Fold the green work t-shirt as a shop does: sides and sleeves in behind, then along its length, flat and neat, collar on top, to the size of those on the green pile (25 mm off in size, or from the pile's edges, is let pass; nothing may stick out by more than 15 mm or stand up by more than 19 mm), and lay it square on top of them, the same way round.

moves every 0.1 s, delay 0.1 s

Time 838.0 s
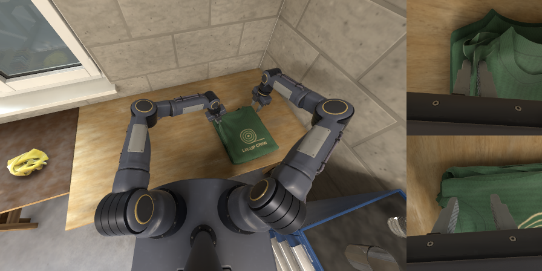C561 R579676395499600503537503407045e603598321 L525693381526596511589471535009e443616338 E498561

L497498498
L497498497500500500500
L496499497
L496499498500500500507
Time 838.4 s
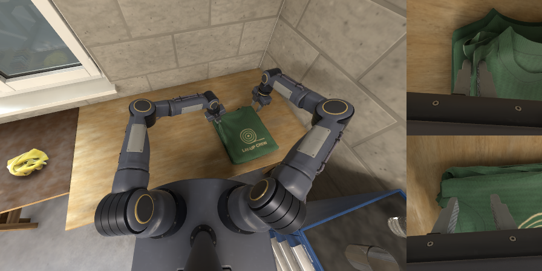C561 R579676395499600503537503407045e603598321 L524692381527596511589471535008e442615338 E498561

L496499498
L496499497
hold
L498500498
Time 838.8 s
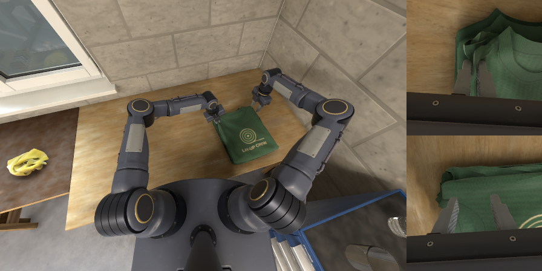C561 R579676395499600503537503407045e603598321 L523692380527596511589471535008e440615338 E498561

L498500499
hold
L499499499
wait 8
L498499499
L497499498
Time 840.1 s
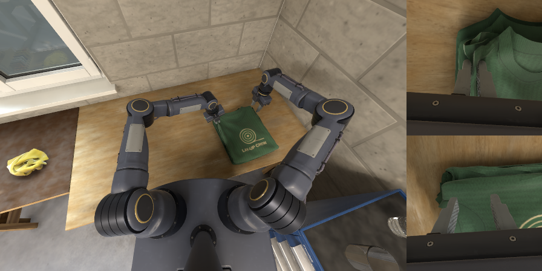C561 R579676395499600503537503407045e603598321 L522692380527596511589471535008e440615338 E498561

L497499498
L497499498
L496500497
L495500497
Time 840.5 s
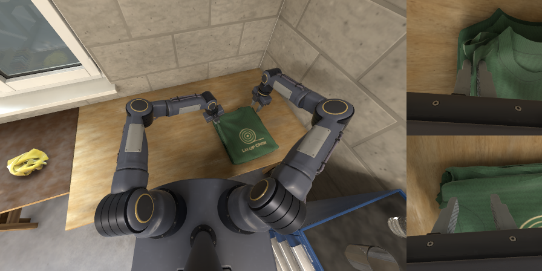C561 R579676395499600503537503407045e603598321 L522692380527596511589471535008e439615338 E498561

L496499498
L497499498
hold
hold
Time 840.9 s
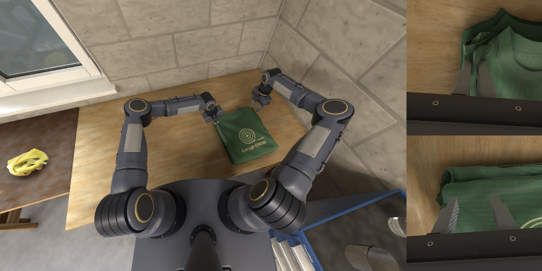C561 R579676395499600503537503407045e603598321 L521692379527596511589471535008e438614337 E498561

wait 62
L498499499
hold
L497500498
L496500497
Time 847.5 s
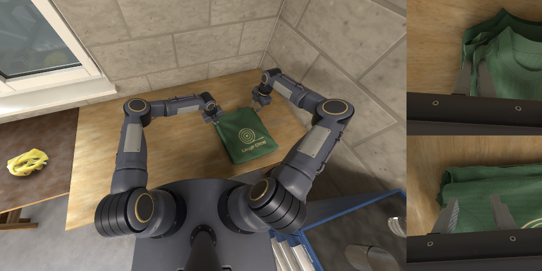C561 R579676395499600503537503407045e603598321 L520692379527596511589471535008e437614337 E498561

L495499497
L496499497
L497499498
L497499498
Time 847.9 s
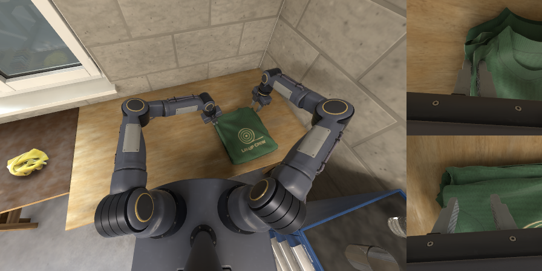C561 R579676395499600503537503407045e603598321 L519692378527596511589471535008e436614337 E498561

hold
hold
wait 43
R499500499500504500483
R498501499500508500500
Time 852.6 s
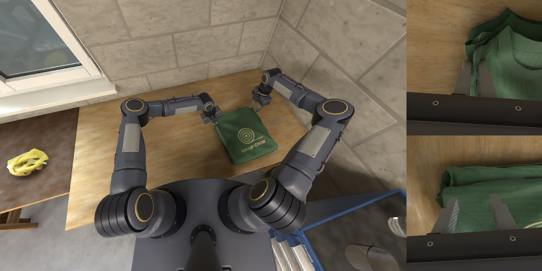C561 R579676395499600503537503407045e603598321 L518692378527596511589471535008e435613337 E498561

R498501500499511500500
R498501500499512500500
R498502500499514500500
R499503501500515500500e497505503
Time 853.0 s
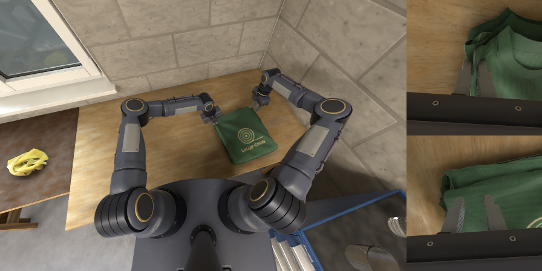C561 R578677395499600502525502403028e602598322 L518692378527596511589471535008e435613337 E498561

R499503501500516501500
R498502500499517501500
R498502500499517500500
R498503501499518500500 L499500499
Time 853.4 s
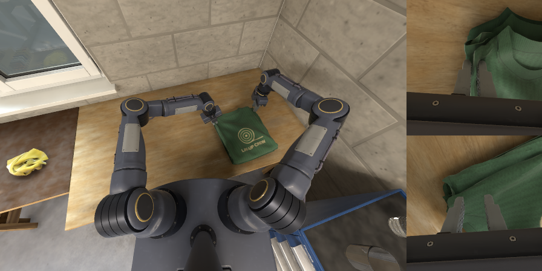C561 R578679396498600501498501400028e601598322 L518691378527596511589471535008e435613337 E498561

R498503501499519500500
R497503501499519500500e496505503
R498504500499519501500
R498504500499520501500
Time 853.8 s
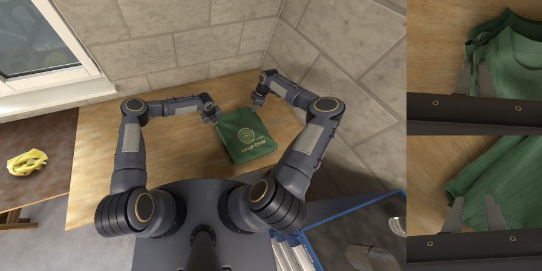C561 R577680397498600500470500405028e599599324 L519691378527596511589471535008e435613337 E498561

R498503501499520500500
R498503501499519500500
R498503501499519500500
R497503501499518500500
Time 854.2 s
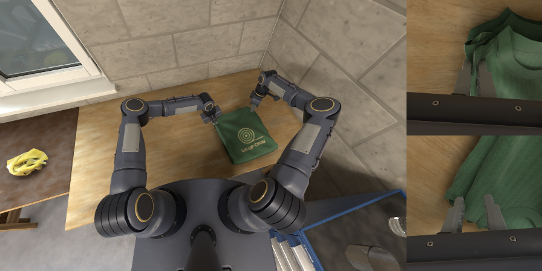C561 R577682397498600499446498416028e598600325 L519691378527596511589471535008e435613337 E498561

R497503501499517500500e497507502
R498503500499517501500
R499503500499517501500
R499502500499515500500
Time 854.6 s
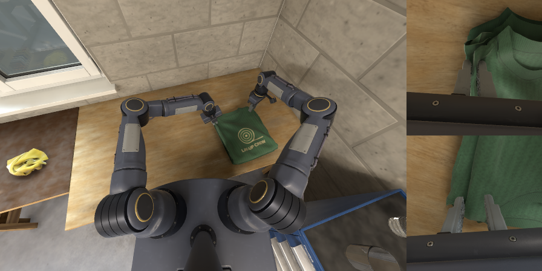C561 R576684398496600498423496436028e597602326 L519691378527596511589471535008e435613337 E498561

R498502500500513500500
R498502500500513500500
R498501500499512500500
R498501500499509500500
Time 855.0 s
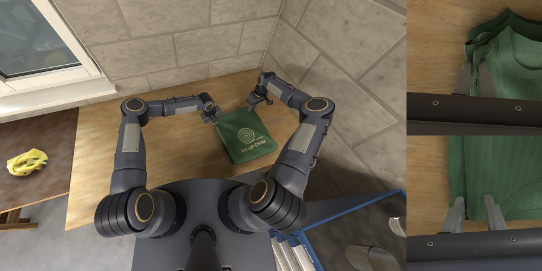C561 R576686399496600498411495455028e596602327 L519691378527596511589471535008e435613337 E498561

R499500500500505500500
hold
R499499499
hold
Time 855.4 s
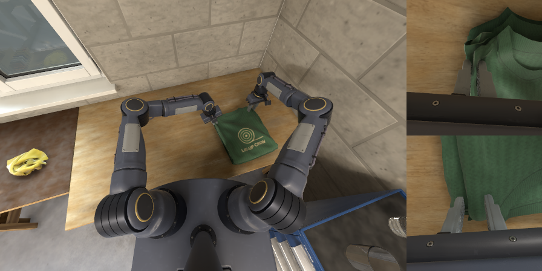C561 R576686399495600498407495463028e595603327 L519691378527596511589471535008e435613337 E498561

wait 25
R500500499
R500502499
R500505499
R500505499
R500505499
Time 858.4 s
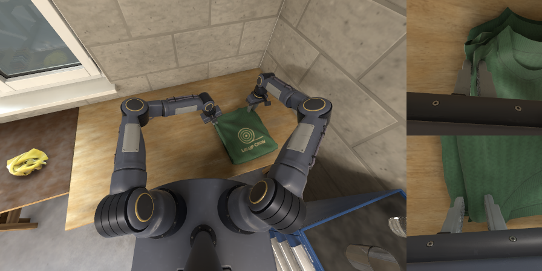C561 R576688399495600498407495463028e595604328 L519691378527596511589471535008e435613337 E498561

R500505499
R500505499
R501505499
R500505499
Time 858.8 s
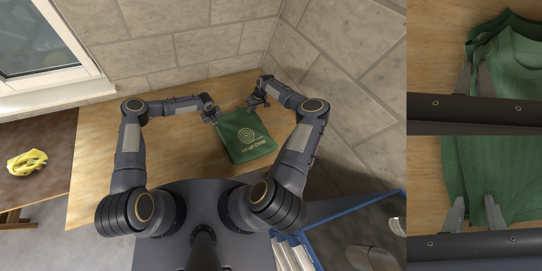C561 R576691399495600498407495463028e595605328 L519691378527596511589471535008e435613337 E498561

R500504499
hold
hold
hold
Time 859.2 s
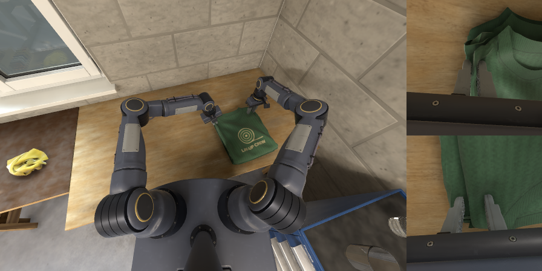C561 R577693399495600498407495463028e595606328 L519691378527596511589471535008e435613337 E498561

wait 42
R498500498499500504497
R498500498497500507500
R498500499497500506500
R497500499498500504500
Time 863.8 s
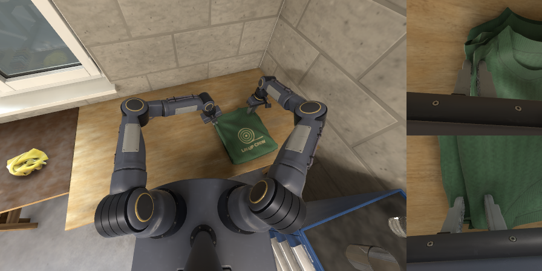C561 R577693399489599495408488463028e595608328 L518691378527596511589471535008e435613337 E498561

R497499498499500503497
R498499498500500502497
R498499498500500501497
R498499499500500500497
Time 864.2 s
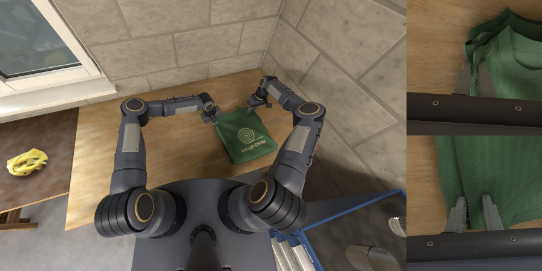C561 R576693399484599494408483463020e595610328 L519691378527596511589471535008e435613337 E498561

R498499499500500500497
R498499498500500500497
R498499498500500499497
R498499498501500499497
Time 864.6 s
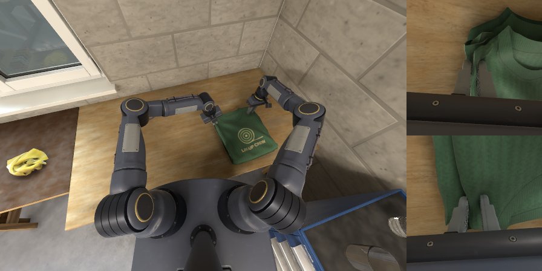C561 R575693398484599493409483463015e595610328 L519691378527596511589471535008e435613337 E498561

R498499499501500499497
R499499498501500498497
R498499498501500497497
R498499498501500497500
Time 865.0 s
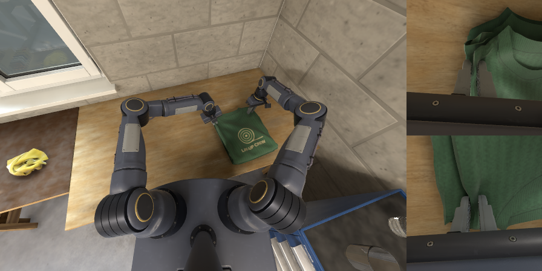C561 R575693398487599495408486463010e595609328 L519691378527596511589471535008e435613337 E498561

R498499499501500496497
R498499498501500496500
R498500498501500497500e499501501
R498500499501500498500e500502499
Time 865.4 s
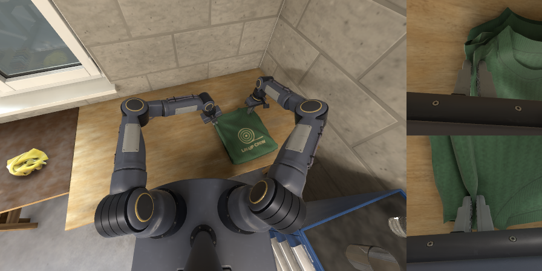C561 R574692398492600496408491463006e595606328 L519691378527596511589471535008e435613337 E498561

R498500499501500499497
hold
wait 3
R500500498500500500507
hold
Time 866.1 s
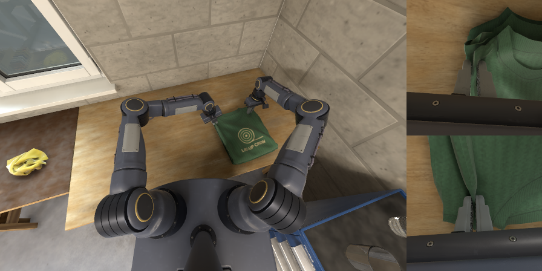C561 R574692398493600497407493463005e595606328 L519691378527596511589471535008e435613337 E498561

hold
hold
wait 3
R499498499
R499496499
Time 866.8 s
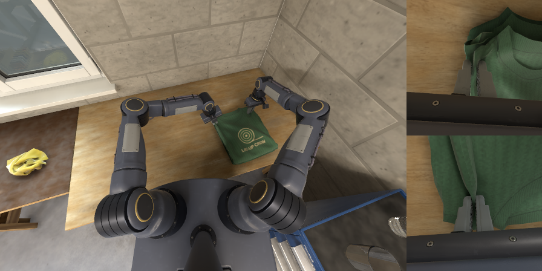C561 R574692398493600497407493463005e596606328 L519691378527596511589471535008e435613337 E498561

R500495499
R501495499 L499500500
R501496500 L500500500
R502496500 L501499500
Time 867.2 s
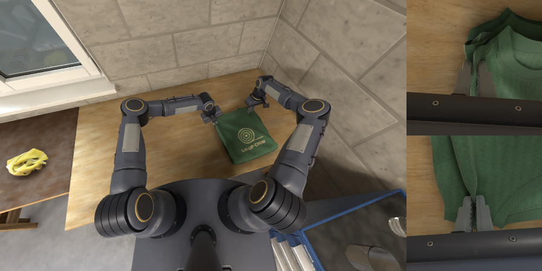C561 R574690398493600497407492463005e596605328 L519691378527596511589471535008e435613337 E498561

R502496501 L502499501
R502497501 L503500501
R502497500 L503500501
R502497500 L503499500
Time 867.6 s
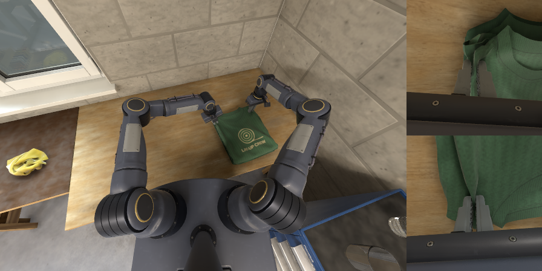C561 R575689399493600497407492463005e595605328 L519691379527596511589471535008e437613337 E498561

R503497501 L503499500
R503499501 L503500501500500500507
R502499501 L503500501
R502499501500500499500 L503499501
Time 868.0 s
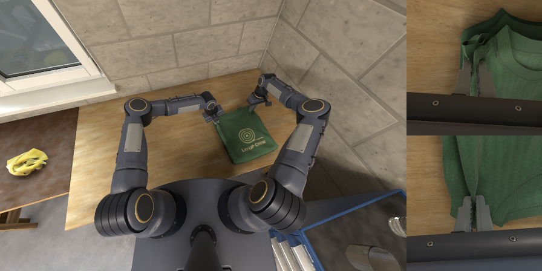C561 R577689399493600497407492463005e595605328 L521691379527596511589471535008e439614338 E498561

R503499501 L503499501
R503499500 L503500501
R502499500 L502500501
R502499500 L502499501
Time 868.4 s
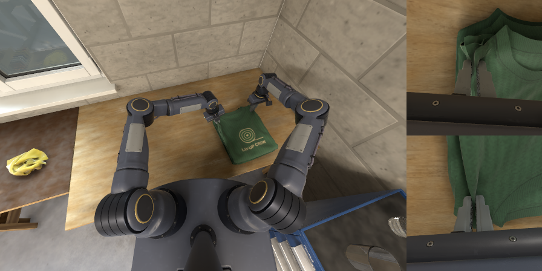C561 R578689400494600497407493463005e595606328 L523691380527596511589471535007e440614338 E498561

R502500501 L502499501
R502501500 L502500501
R501501500
R501501500 L501499500
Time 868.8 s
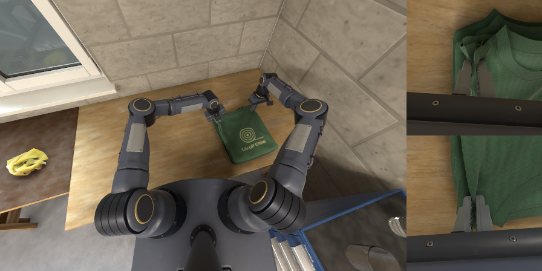C561 R579689401494600497407493463005e594606328 L524691381527596511589471535007e442614338 E498561

hold
R500501499
R500500499 L500500499
hold
